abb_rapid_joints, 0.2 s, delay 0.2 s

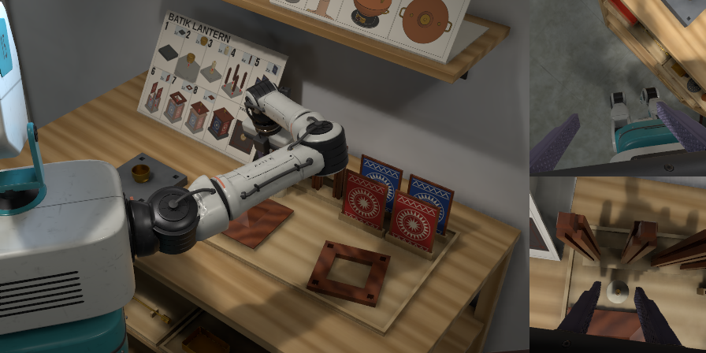R joints 112 74 -124 87 -98 72 -112, 483 -550 890, 16 -21 -96, -80 -60 0, 56. L joints 150 32 -100 106 -35 99 -107, 284 112 1211, 0 0 -100, 0 -100 0, 128. Torso joints 348. Base. Camera -885 -145 1991, 76 -21 -61, -25 -97 1
T_ROB_R: MoveAbsJ [112.0,73.6,-123.8,87.3,-97.6,71.6,-112.1], vmax, fine, tool0;
T_ROB_R: g_MoveTo 55.7;
T_ROB_L: MoveAbsJ [150.2,32.3,-100.1,105.8,-35.3,98.9,-106.7], vmax, fine, tool0;
T_ROB_L: g_MoveTo 128.0;
Set_torso [347.7];
Set_base [0.0,0.0,0.0];

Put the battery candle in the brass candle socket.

T_ROB_R: MoveAbsJ [108.7,72.5,-124.2,85.1,-97.6,67.6,-112.2], vmax, fine, tool0;
Set_base [-0.2,0.1,0.0];
